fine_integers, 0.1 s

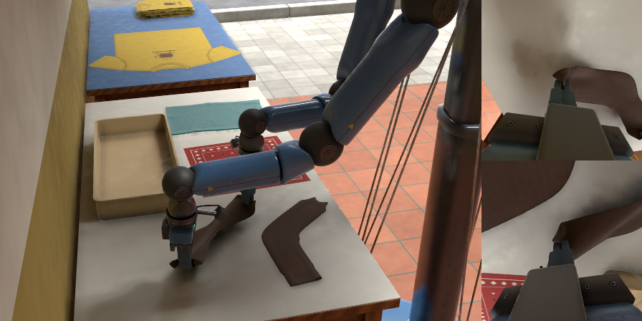R 459 30 57, 8 7 -99, 78 62 10, 3. L 606 315 63, 2 -9 -100, -4 -99 9, 4. Base. Camera 456 1415 909, 1 -88 -47, -100 0 -2
45881,2986,5703,13381,27899,1447,257,60606,31469,6268,30465,-537,319,391,0,0,0

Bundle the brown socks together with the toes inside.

45011,2998,10040,13263,27970,1432,0,59249,31582,10868,30471,-272,332,589,-11,9,2
